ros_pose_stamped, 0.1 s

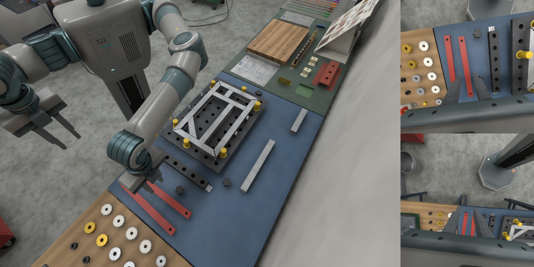R 425 -317 256, 0 1 -100, -24 97 1, 38. L 656 -175 123, -1 0 -100, -30 95 1, 36. Base. Camera 913 -157 755, -44 30 -85, 60 80 -2
right_pose: {position: {x: 0.4254, y: -0.3168, z: 0.2560}, orientation: {x: -0.122, y: 0.993, z: 0.003, w: 0.001}}
right_gripper: {position: 0.0379}
left_pose: {position: {x: 0.6556, y: -0.1748, z: 0.1228}, orientation: {x: 0.154, y: -0.988, z: -0.002, w: 0.002}}
left_gripper: {position: 0.0364}
base: {forward: 0.0000, left: 0.0000, turn_left: 0.000}

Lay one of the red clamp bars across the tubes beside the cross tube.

right_pose: {position: {x: 0.4256, y: -0.3160, z: 0.2562}, orientation: {x: -0.122, y: 0.993, z: 0.002, w: 0.000}}
left_pose: {position: {x: 0.6589, y: -0.1772, z: 0.1116}, orientation: {x: 0.157, y: -0.988, z: -0.001, w: -0.001}}
